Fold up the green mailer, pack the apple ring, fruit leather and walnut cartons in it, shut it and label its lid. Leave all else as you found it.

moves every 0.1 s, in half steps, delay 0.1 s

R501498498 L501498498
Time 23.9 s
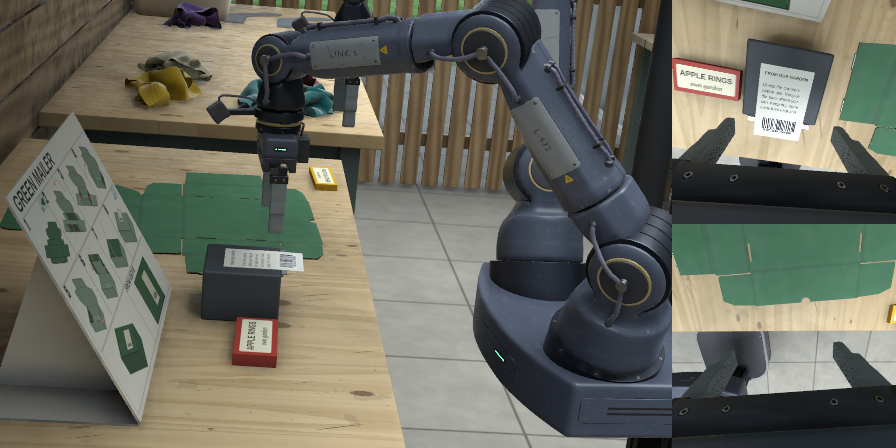C518 R512609727500600500487500599110e589537718 L486627635500600500487500599110e553551598

R501494498 L503494500
R504484498e500486500 L503484500e500486500
R504468498e500468500 L503468500e500468500
R503454500e498456499 L502454497e500456500
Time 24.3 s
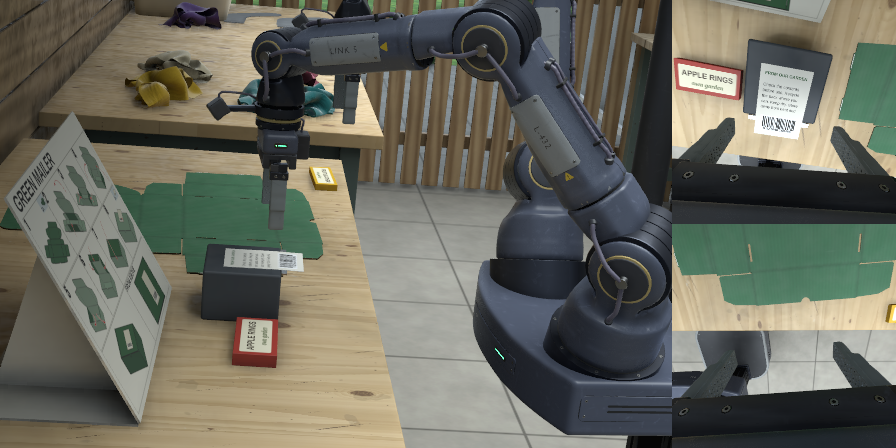C518 R512607727500600500487500599110e589536718 L486625635500600500487500599110e553550598

R501446498e498456499 L502446497e500456500
R502446497e500458500 L501446498e500456500
R502450497e500458500 L503452500e500458500
R503458500e497460500 L503458500e500460500
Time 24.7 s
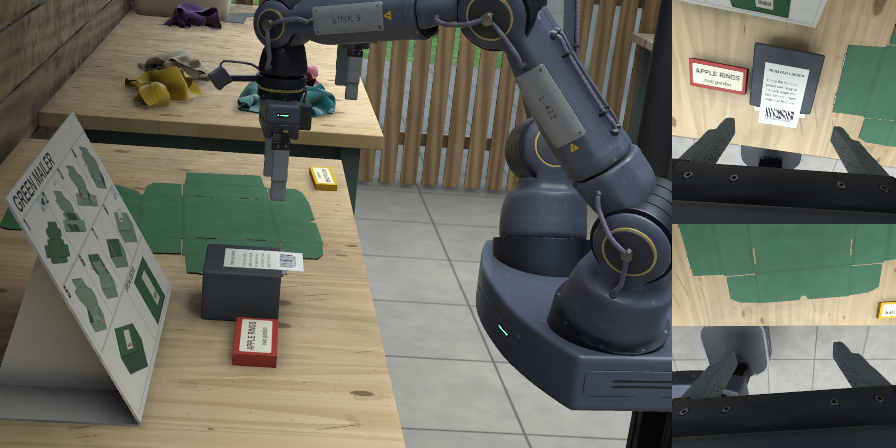C518 R512597727500600500487500599110e589527718 L486616635500600500487500599110e554541598

R501458498e497458500 L501458498e498460499
R501456498e497458500 L501456498e498458499
R501456498e497456500 L501458498e499458502
R503458500e498458499 L503458500e499458502
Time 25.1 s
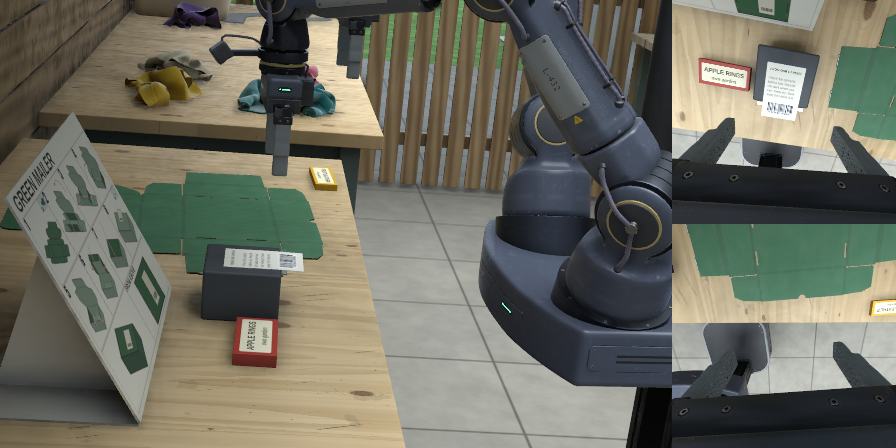C518 R512589727500600500487500599110e589518718 L486607635500600500487500599110e554532598

R504456498e500456500 L504456498e500458500
R502460497e498458499 L502460497e498458499
R502470497e496460499 L502470497e497462500
R501486498e496476499 Le496480502
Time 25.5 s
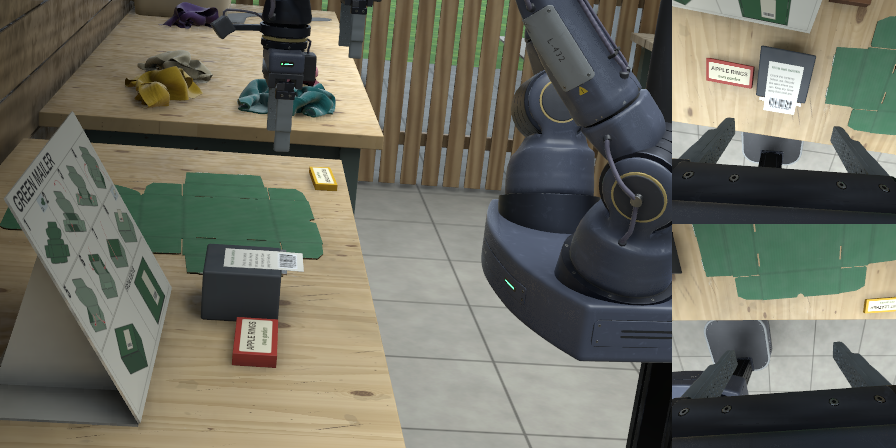C518 R512579727500600500487500599110e589509718 L486597635500600500487500599110e554523598

hold
hold
hold
hold
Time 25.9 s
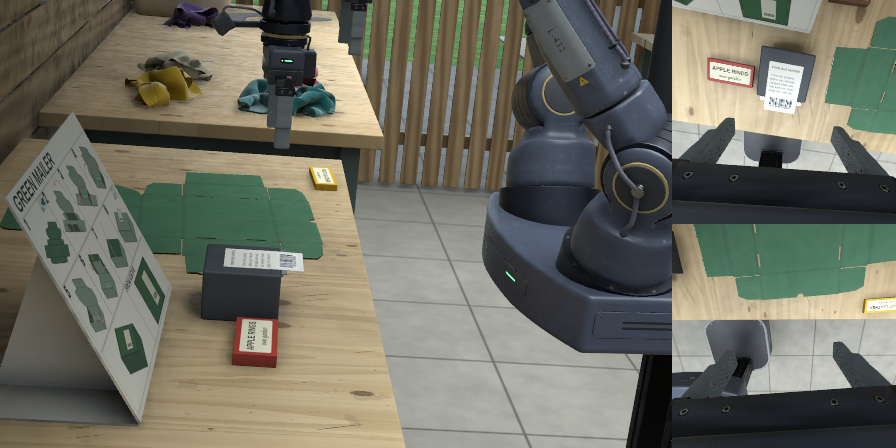C518 R512579727500600500487500599110e588506718 L486597635500600500487500599110e553520598

hold
B501496500
B503487500
B505477500
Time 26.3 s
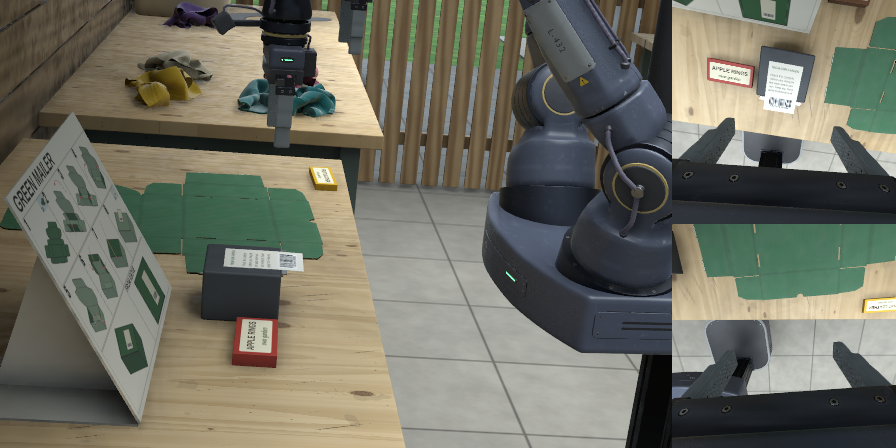C518 R512578728500600500487500599110e588506718 L486597636500600500487500599110e553520599

B507467499
B508458499
B510451499
B512444499
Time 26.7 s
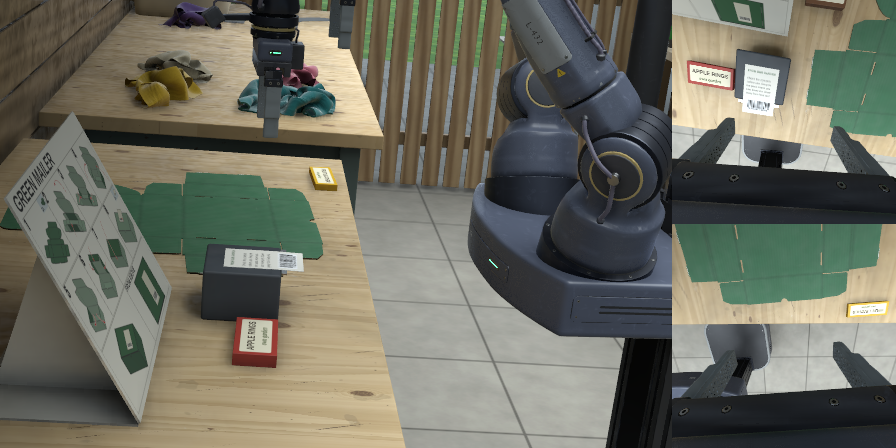C518 R507578742500600500487500599110e584506731 L481597650500600500487500599110e549520611

B513438498
B514434498
B515430498
L502498501 B515430499
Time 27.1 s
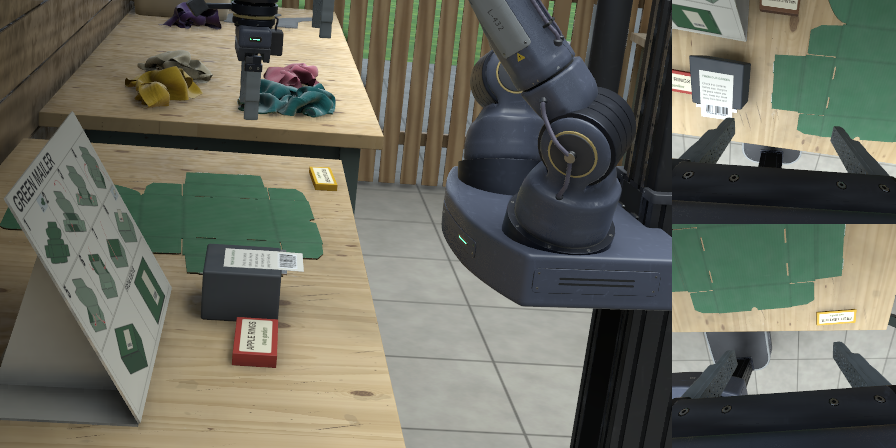C518 R498579768500600500488500599110e576506755 L472597676500600500488500599110e540520636

B514431499
B514433498
B513437498
B512442499
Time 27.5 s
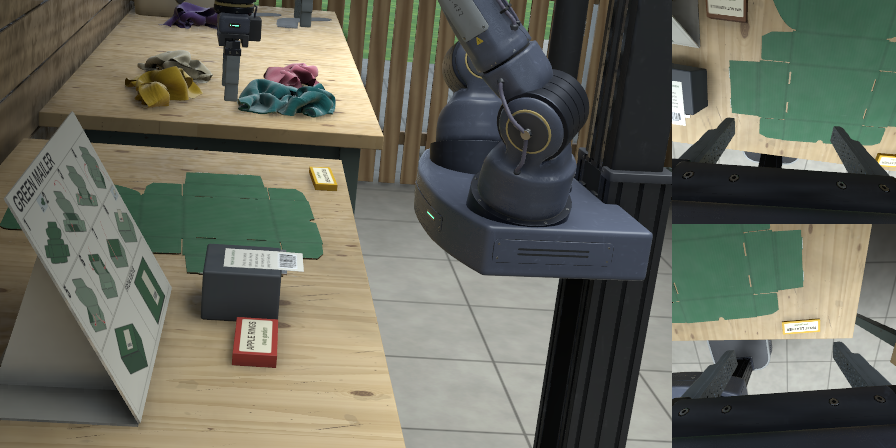C518 R489579797500600500488500599110e567506783 L463597705500600500488500599110e530520664

B511448499
B509456499
R504496495 B507465499
B505474500
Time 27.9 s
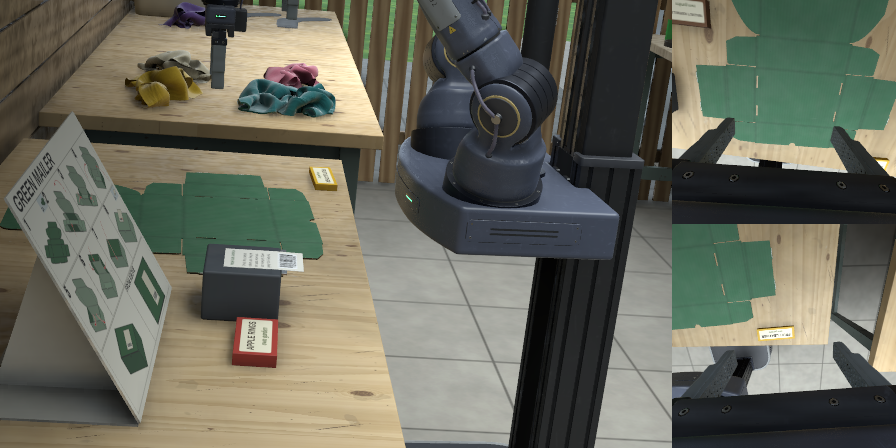C518 R483579817500600500488500599110e560506805 L456597726500600500488500599110e523520685

B504484500
hold
hold
hold
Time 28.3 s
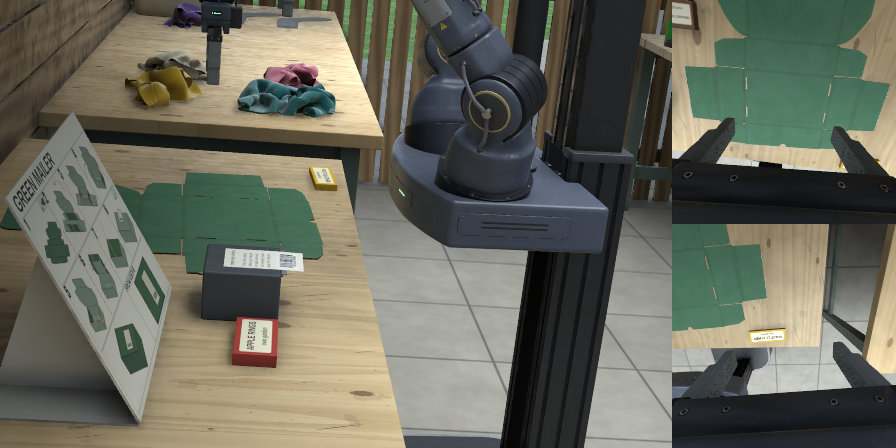C518 R481579822500600500488500599110e558506812 L454597731500600500488500599110e521520693

hold
hold
hold
hold
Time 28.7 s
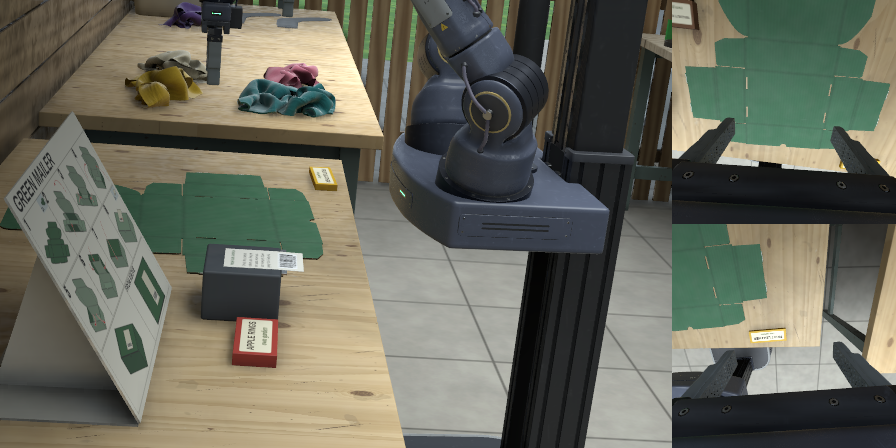C518 R481578822500600500488500599110e558506812 L454597731500600500488500599110e521520693

R498504493500500500495 L502502494500500500494
R476532472 L497524478502500501500
R454562448497500500489 L491548456503500500489
R442578434 L485558444504500501500
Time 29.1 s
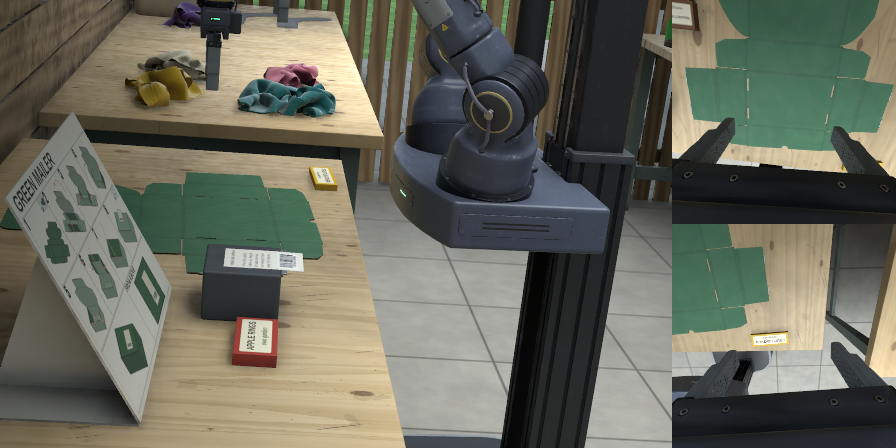C518 R479581820500600500488500599105e555506812 L454599729500600500489500599110e520521692

R438582432497500500495 L486560442504500501483
R440582433497500500500 L489558444
R439582435497500500495 L489560444502500501494
R439580435 L488558446503500502500
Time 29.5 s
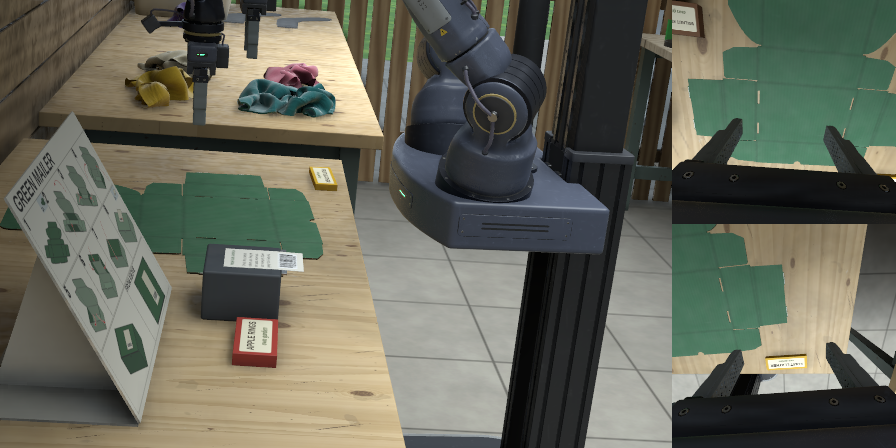C518 R464601805501600497488503599089e537509809 L450613717500600503489497599087e517523686

R438582432496500502495 L486560445504500501495
R440578433 L488558446
R439580435496500502495 L488560446503500500495
R439580435 L488560446503500502500
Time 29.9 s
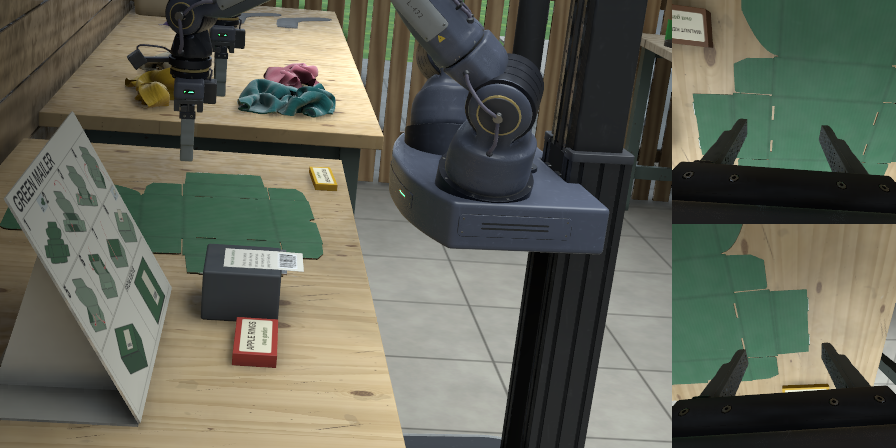C518 R451618792501600495488505599079e518516804 L447626705500600505489495599077e512528680

R439582437497500500497 L487560448
R443584440 L490560450502500501500
R445586444 L490562453
R456574455 L491552461
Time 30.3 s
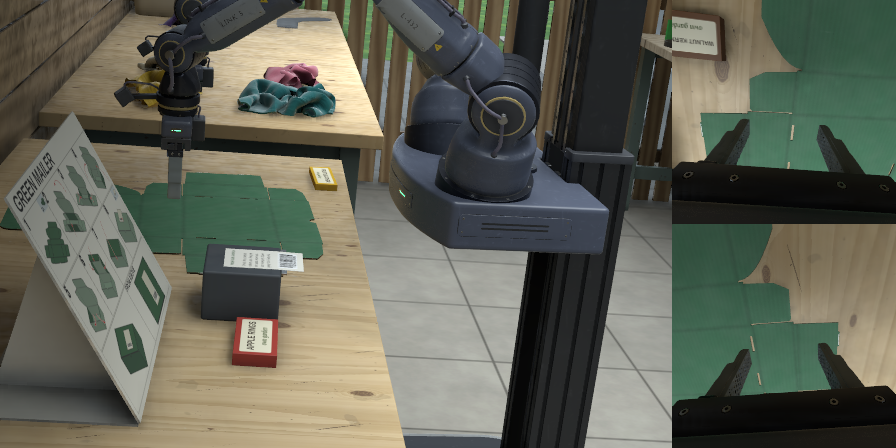C518 R438636779502600494488506599076e501529796 L443639695499600507489493599077e507534675

R473552470 L495536474
R488526486 L500518487
L501506496
R502498501499500502500
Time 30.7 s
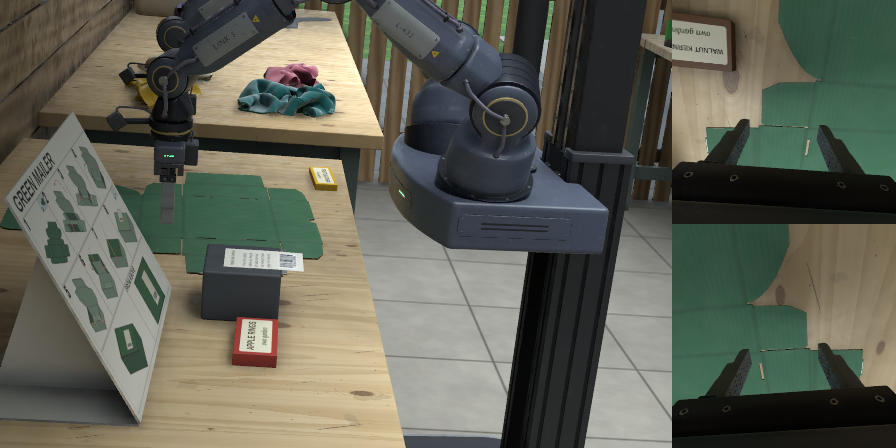C518 R432646774501600494488506599076e492539791 L442646690499600507489493599077e504539672

hold
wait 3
R503496500 L503496500
hold
hold
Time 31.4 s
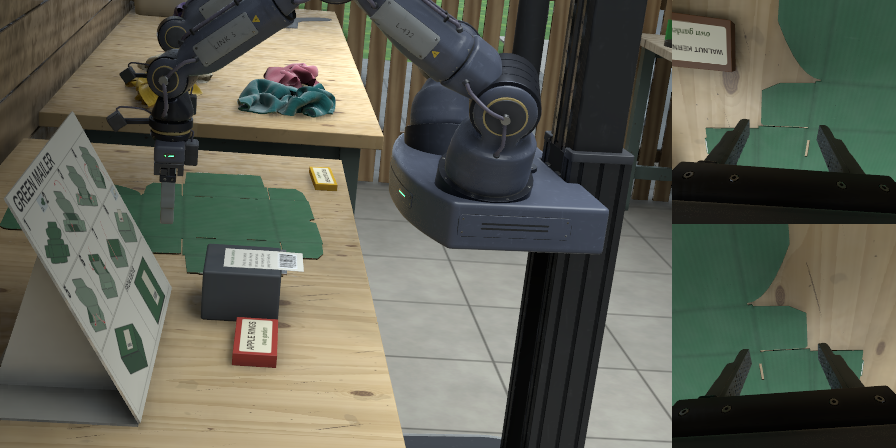C518 R432646774501600493488507599076e492539791 L442646690499600507489493599077e504539672

hold
R500526500 L500526500
R497552500 L499552502500498500500
R494568501 L497568500
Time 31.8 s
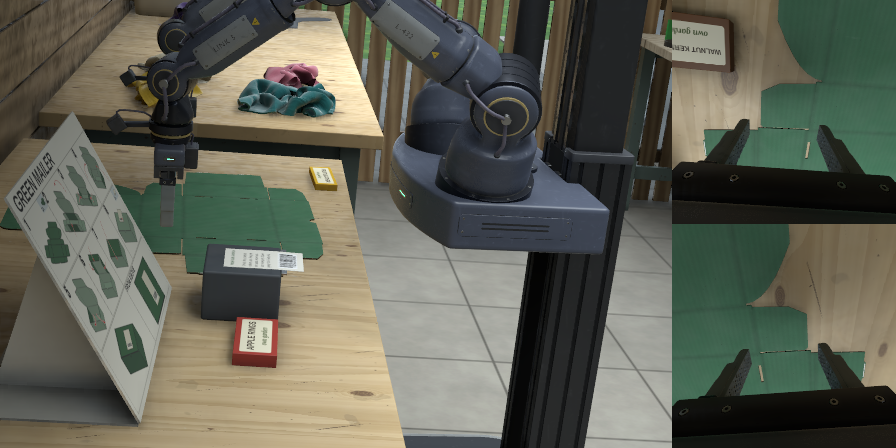C518 R432647774501600493488507599076e491539791 L442647690499600507489493599077e503540672

R496562499 L497562500
R500542500 L501544498
R502522501 L503522500
R502506501 L502506501
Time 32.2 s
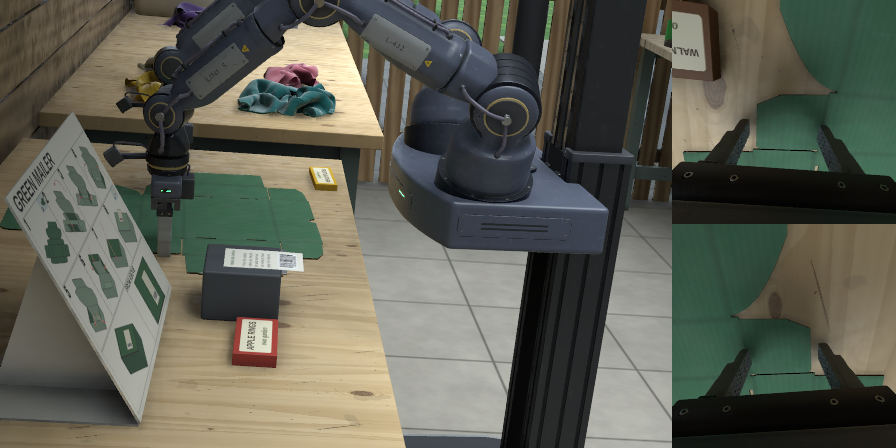C518 R431660774501600493488507599076e487548791 L441661690500600507488493599077e498548673

R503504500 L502506501
hold
hold
R503502492 L501504508
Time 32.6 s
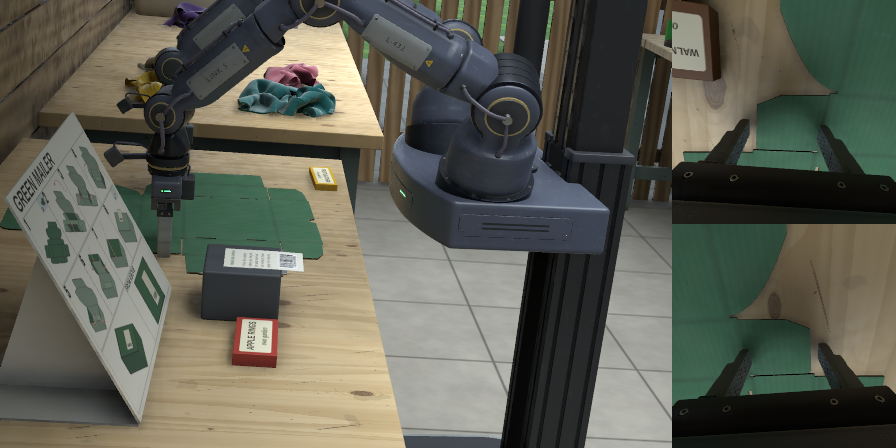C518 R431661774501600494488506599076e486548790 L441661690499600506488494599077e498549674

R506500485 L500500517
R507500480497500500500 L500500520
R505498484 L502498517
R504490488 L503490512
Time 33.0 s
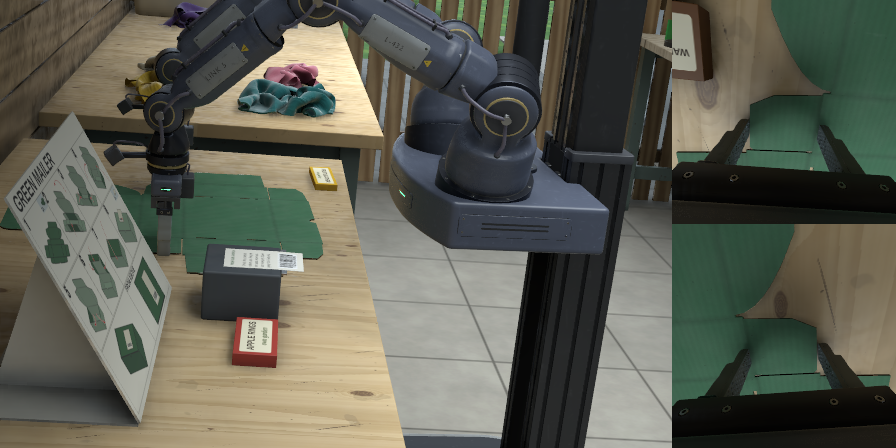C518 R432661772500600494488506599077e487548789 L441661692499600506488494599078e498549675

R504478488 L502480511504500501497
R504466485 L501466516
R504458481497500500487 L501458518
R507454478496500499500 L499454522504500501500
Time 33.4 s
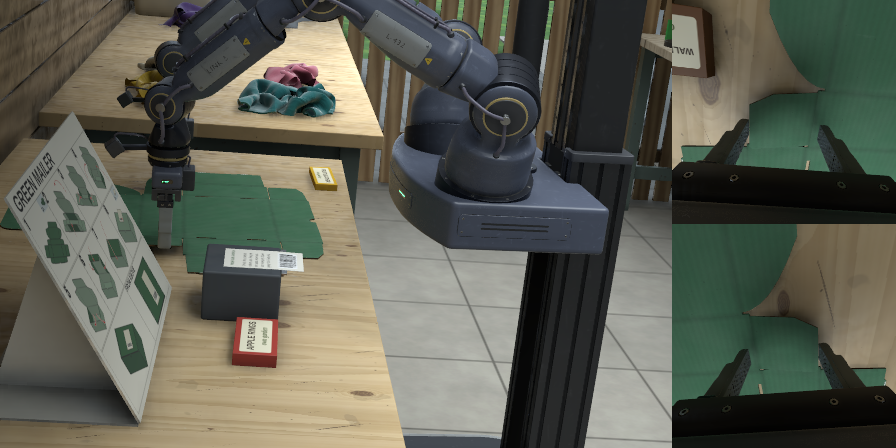C518 R432657771500600494488506599077e488545789 L441657693499600506488494599079e499547675

R506454475491500498473 L499454524507502500474
R506458472487500498500 L499456529512502501500
R507466463484500498466 L497464540518500503477
R509482447482500497500 L495482554520500503500
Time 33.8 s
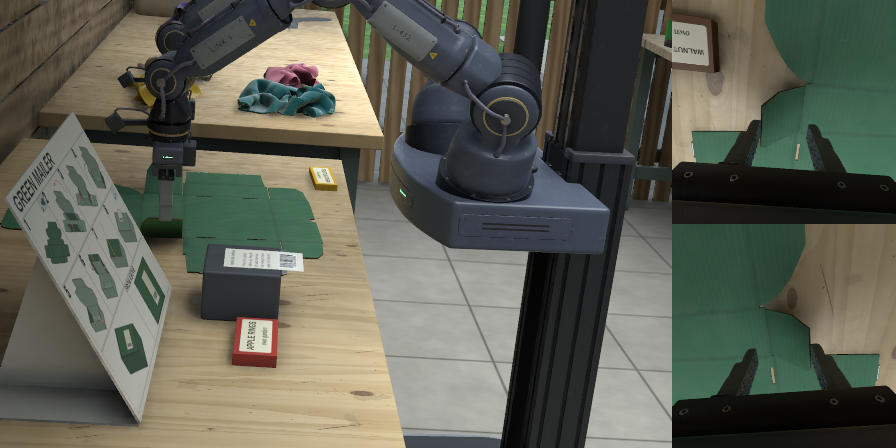C518 R432646769500600491489509599052e491540790 L441646695499600509488491599046e502542675

R510500436481498496489 L494500562520502503492
R510516433478498496500 L494516565522502501500
R510532436475500497500 L495532564524502501500
R510546443476500495500 L495548556524500501500
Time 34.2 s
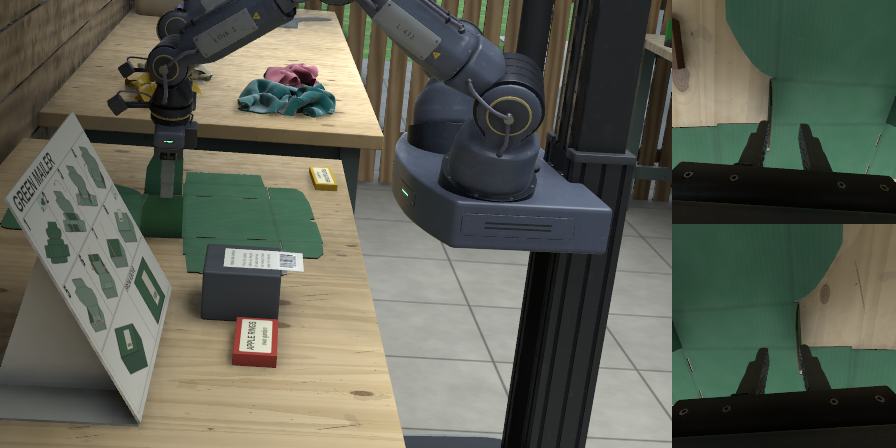C518 R433641758501598480489520597033e492538790 L439641706497598521488479597033e502540674

R509556452476498495500 L497558548522500501500
R505562466481500496500 L499564532517500500500
R504538461481500498500 L496540539519500504500
R509528472484500501500 L501528528516500505500
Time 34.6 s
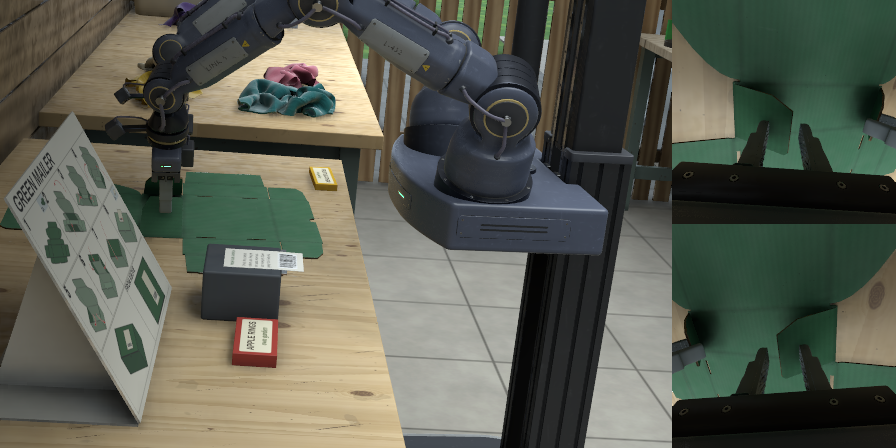C518 R434651748505594466490535593034e488546793 L438651716497594535488465593034e499548672

R509532482486500499500 L503532520515500504500
R506532489490500500500 L500532510
R501516498497500500500 L502516501502500501500
R498476519510500503500 L505474479490500500500
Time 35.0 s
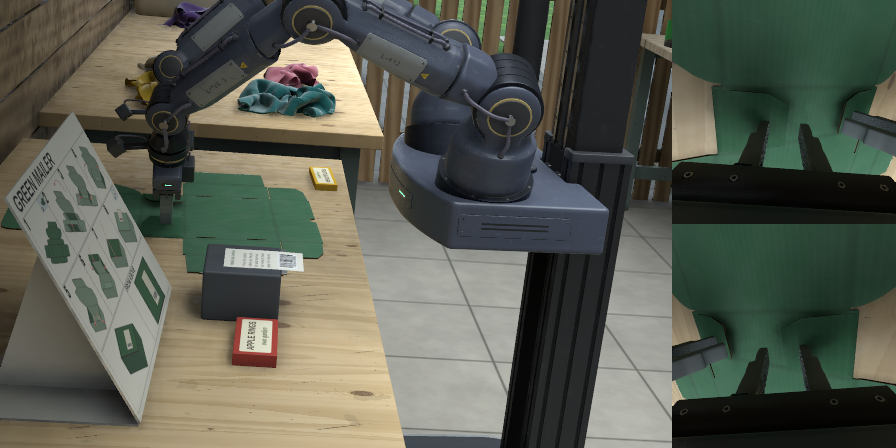C518 R435656745504591458490542590034e486551795 L438657720495591542489458590033e496554669

R496436542523500502511 L508436456478500496511
R495408564529500504500 L510410436472500497500
R501414573529500504525 L521414428471502496525
R523434579528500503500 L544434428471500496500
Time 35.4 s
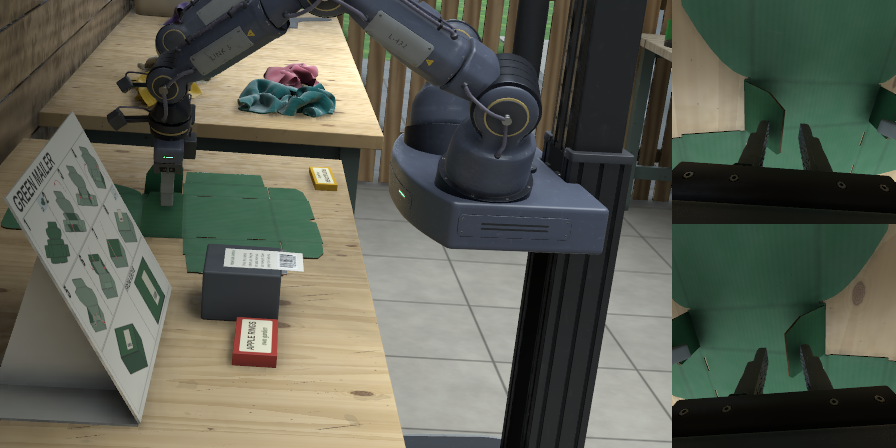C518 R434646752503595470489530595036e490542793 L439646712496595531488469594034e501544671

R553458579525500503520 L572456436474500495535
R579480571520500503500 L595482453480500497500
R593496559516500502505 L607498467484500498511
R601514548512500501500 L611514478488500499500
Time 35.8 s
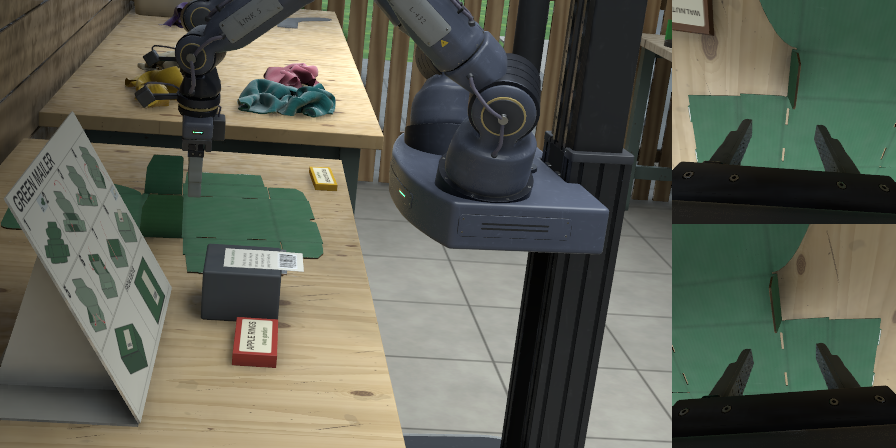C518 R446636770501599488489511599076e501528794 L454637698498599512488488599076e511529672

R603526539507498500500 L608526488494500498500
R601538528 L607538497497500498500
R599544521501500498500 L604544505
R602548521 L604546507
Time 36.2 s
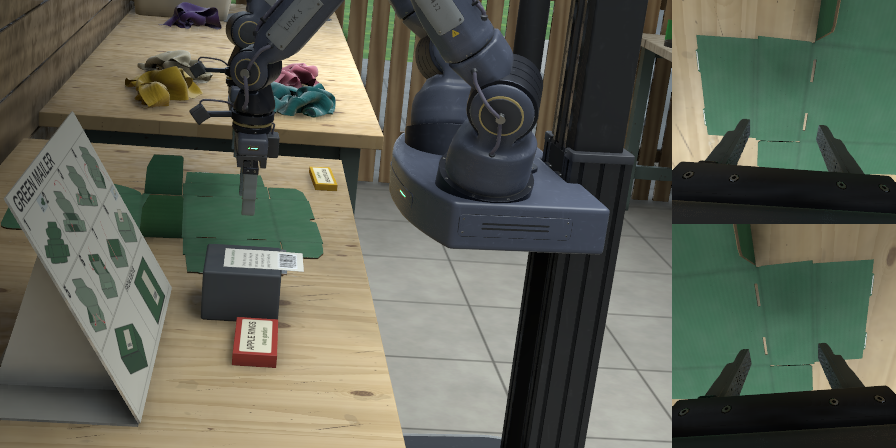C518 R467643777500600493488507599076e509521797 L477643696499600507488493599076e519521673

R598546518 L600546507
R579536514 L581536505
R557526510 L559526504
R532514507 L533514502
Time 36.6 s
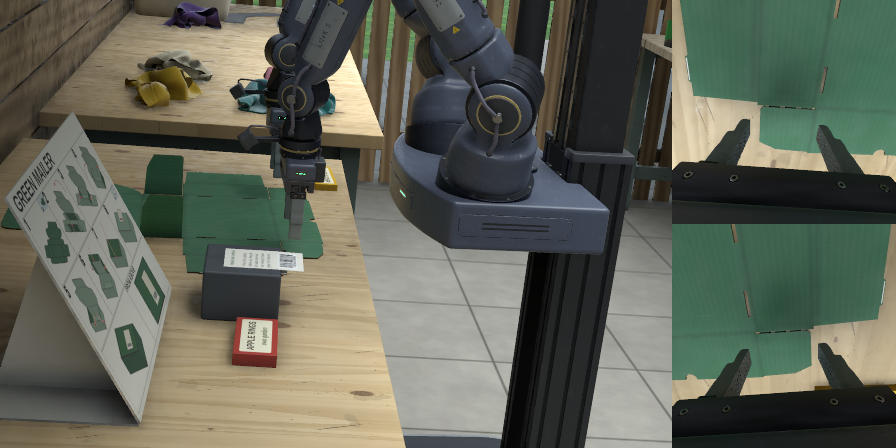C518 R485652780501600493488507599076e510520797 L495652697499600507488493599076e520520677

L513506500
R503500500
hold
R503504500 L502502501
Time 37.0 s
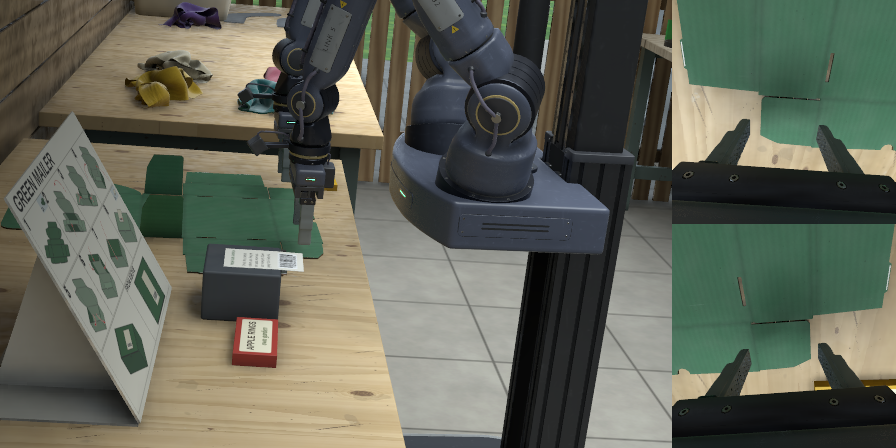C518 R488653781501600493488507599076e510520797 L498653697499600507488493599076e520521678

R502524504 L502522504
R502542507 L502542504
R502538504 L500540503
R502522501 L502522501
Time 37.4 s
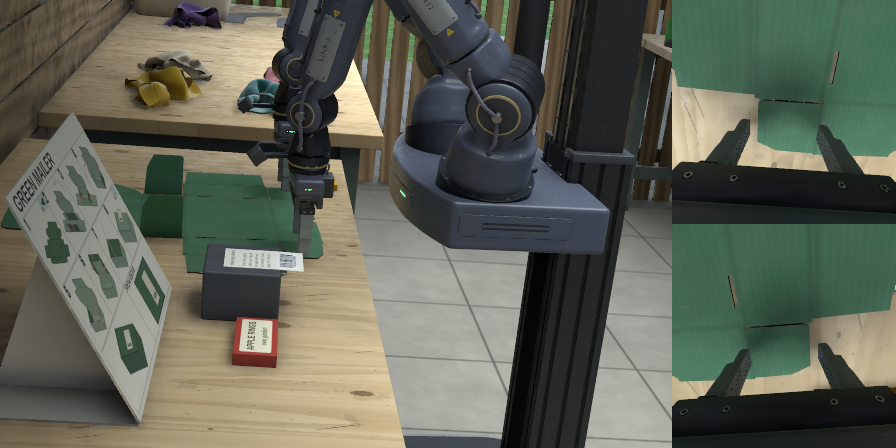C518 R488659781501600493488507599076e506524796 L498659698500600507488493599076e516524680

R503508500 L503508500
R502504497 L504504501
R503502490 L501502508
R503500482 L500502517
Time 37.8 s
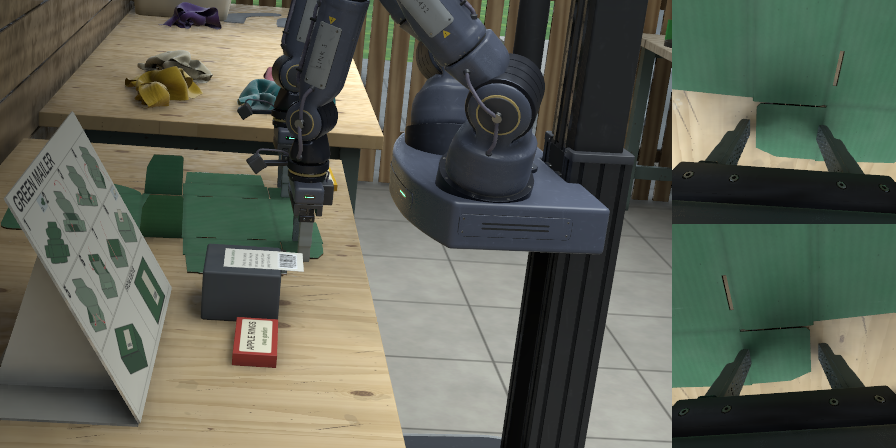C518 R488661781501600493489507599077e503526795 L498661698499600507488493599076e513526682

R504500481 L498500519
R504498488 L499500514
R504490491 L500490510
R503480490 L499480512
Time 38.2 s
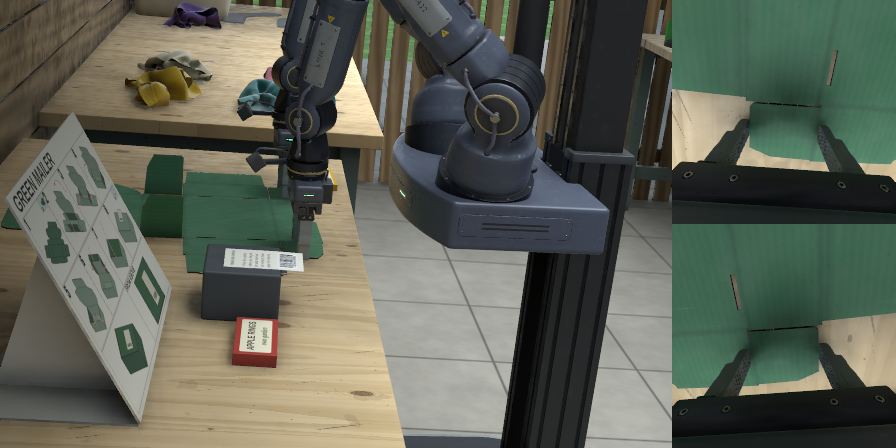C518 R488661779501600494489506599078e503526792 L498661700500600506487494599078e513526684

R504468485 L499468514
R503462482497500500486 L498462519503502502486
R504456478494500501500 L499456522506502502500
R505454476493500500472 L498454523509500502472
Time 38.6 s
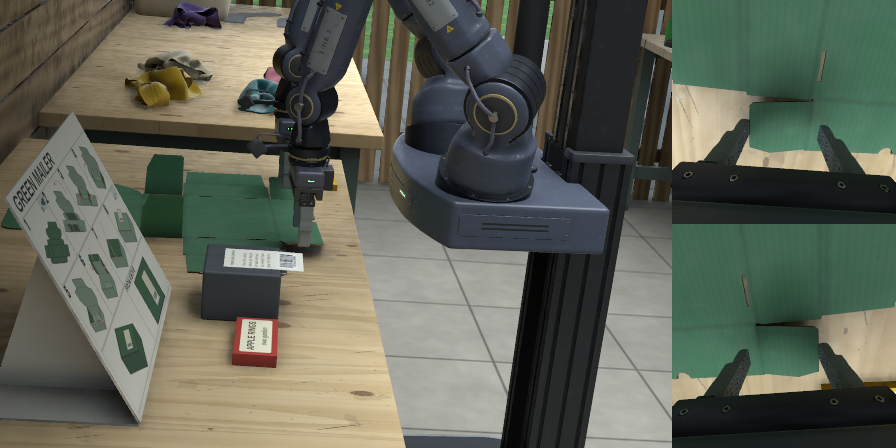C518 R488654778501600494489506599078e508521792 L497654701500600505488495599078e518522684

R506458472488498499500 L497458528513500502500
R507466468484500498464 L495466534518500503467
R507482453481500498500 L493482550519500504500
R510500440478498496486 L491500563522500504489
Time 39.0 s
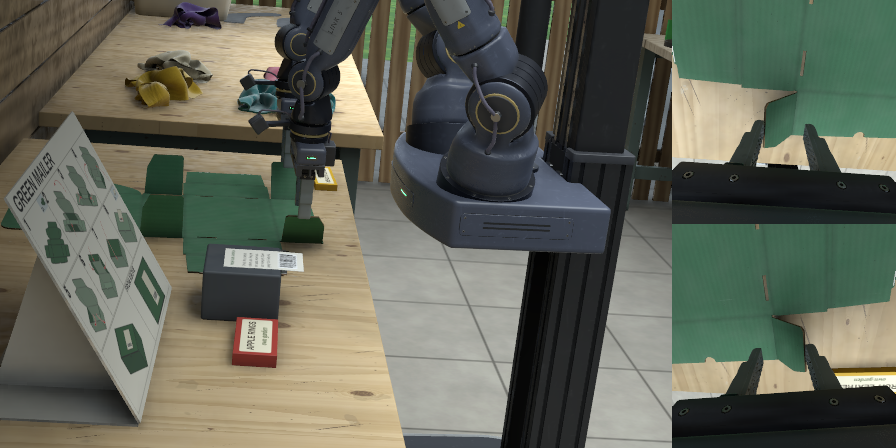C518 R489644774501599489489511599042e516516797 L497644705499599511487489599042e525516678

R509518437475498497500 L492516564523502502500
R509532437474498495500 L492534561526502502500
R509546442474500495500 L493548557526502502500
R508556446475500497500 L494556548523500502500
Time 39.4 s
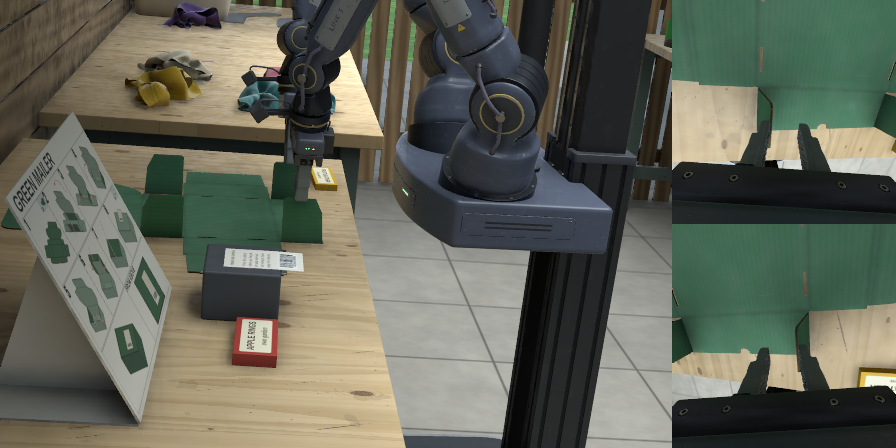C518 R490642762502597476489524596031e517516800 L496642717497597525488475596030e525517675

R506564462480500497500 L497564535519500502500
R505546464481500498500 L493542537519500504500
R506530472483500500500 L499530529516500505500
R505534479484500501500 L501534518515500504500
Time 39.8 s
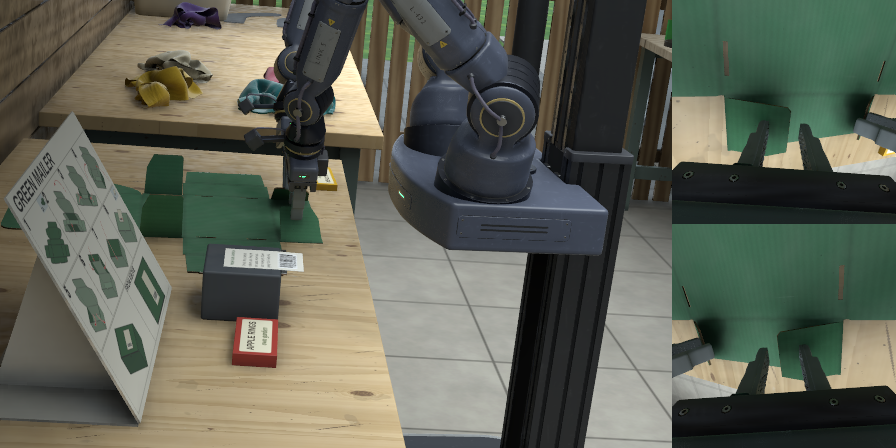C518 R491653754505593463490537592034e506526805 L494652725496593537488463592034e514527671

R504530488490500500500 L502532511
R501516498497500500500 L502516501
R500478517509500502500 L505474479490500500500
R497442538520500503509 L508434456478500499512
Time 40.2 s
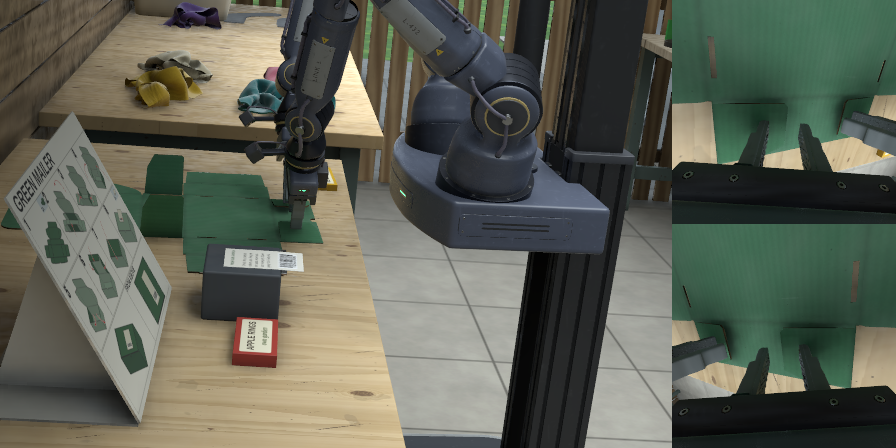C518 R491656752504591459490542590033e501533810 L494656727495591541489458590033e508534668

R497418555526498505500 L509408434471502499500e596404519
R496418562528500506516 L506410428471508499524
R502436564533502512500 L488434449479528505500
R510454557538502519500 L467460481489548512532
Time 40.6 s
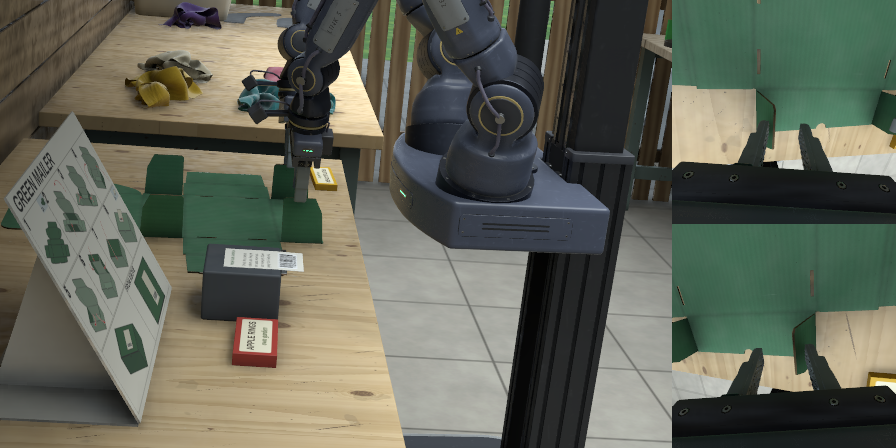C518 R490641764501597476489524596050e516517803 L495639714497597524493476597036e525517671

R517476538533502522500 L455482507496560515500
R518494516525502521500 L452494521502562517515
R512500504515502514500e516490452 L451500529506564519500
R504500501e504496481 L452502531507564518506
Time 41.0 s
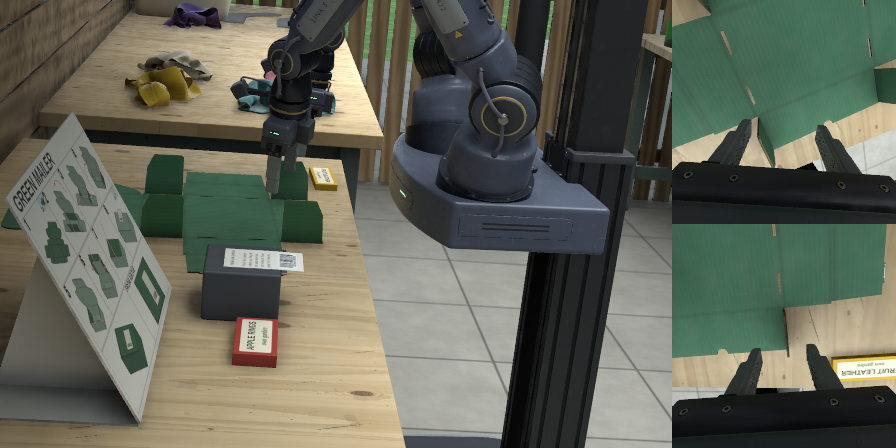C518 R493637771487599497488501599050e529508790 L486636716496597524537479591073e525518667

Re500500497 L453508537507564518500
L452514541506564519500
L456528549503562520500
L457540561502562521500
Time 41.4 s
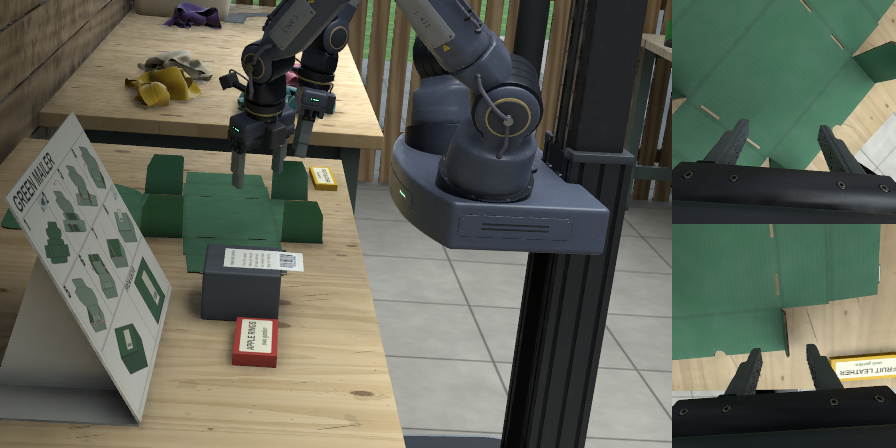C518 R493637771486599499489500599050e529508787 L475638724496595530576483563079e516527664

L459554569502562521500
L459556569502560521500
L467548561501550518500
L478534543502534514500
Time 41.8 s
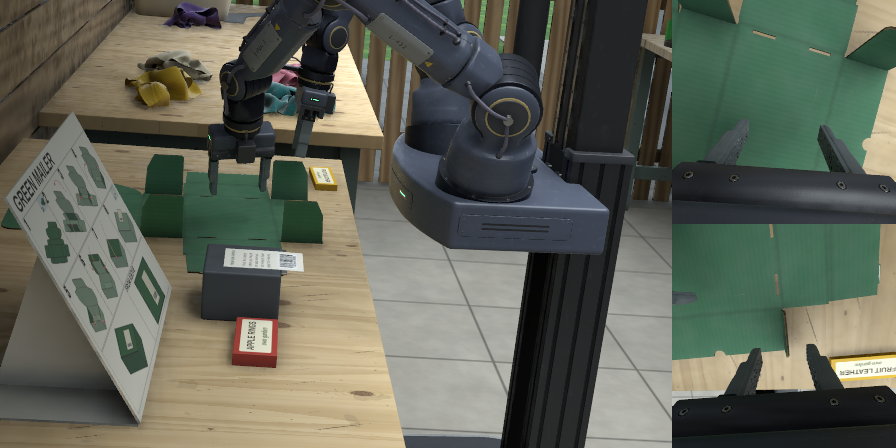C518 R493637771486599499489500599050e530508787 L467650738497594533597495524079e503541669

L488518523501518508500
L497506508
hold
hold
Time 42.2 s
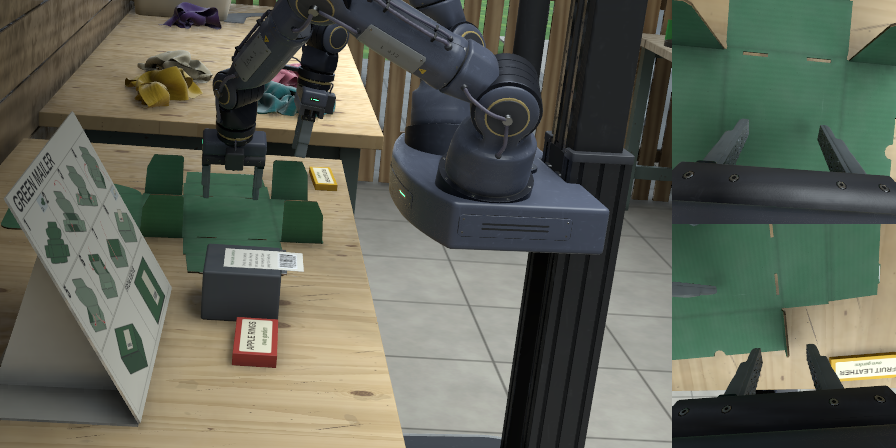C518 R493637771486599499489500599050e530508787 L464653743497594534599499512079e499547672

hold
hold
R503516500500500500494 L503524500
R503534500500500500487 L502546501
R503542500 L502548501
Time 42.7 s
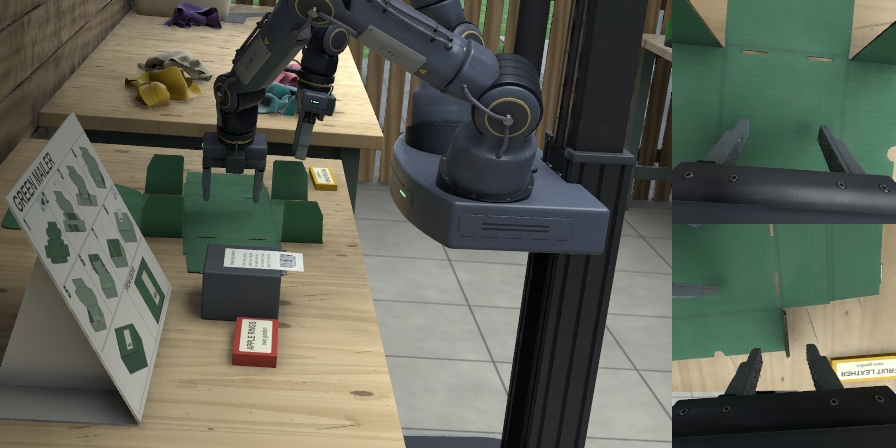C518 R494640771486599499489500599050e528508786 L465656743496594534599499512079e499548673

R503538500500500500485 L500530500
R504532501 L504518498500502500503
R502526501
L504518498
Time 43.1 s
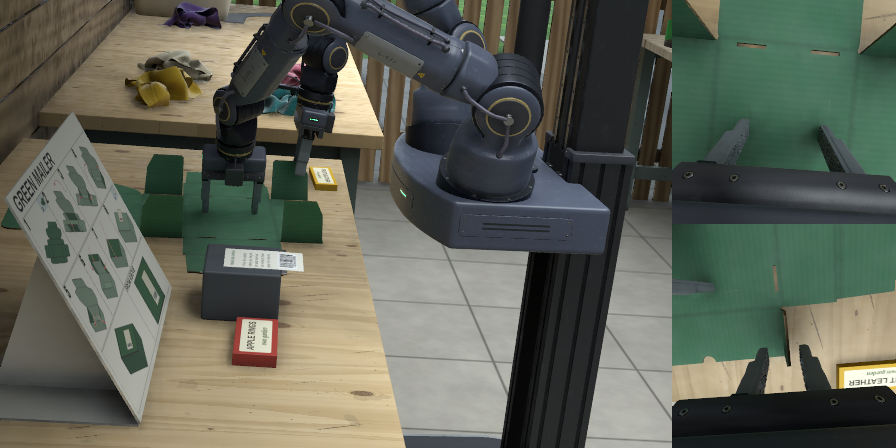C518 R494647771486599499489500599034e519513779 L464660743496594534599500512079e497552674

R500502500
hold
hold
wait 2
R502500501499500502496
